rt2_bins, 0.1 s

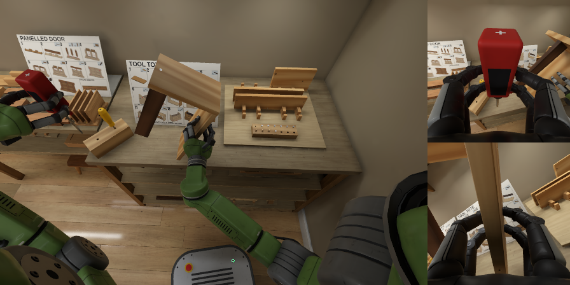R 555 -17 1013, 99 -14 0, -12 -83 -55, 9, tips 18 -14 146, 18 11 145, -18 14 146, -18 -11 146. L 520 351 1207, 86 -37 -34, -39 -92 0, 34, tips 19 25 146, 18 -26 145, -18 -26 145, -18 25 146. Base. Camera 104 -8 1560, 55 -8 -83, -13 -99 0

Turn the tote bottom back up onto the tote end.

0 127 133 126 150 126 130 255 128 128 128 128 128 128 128 128 128 128 128 128 126 130 125 127 128 131 215 128 128 128 128 128 128 128 128 128 128 128 128 128 128 128
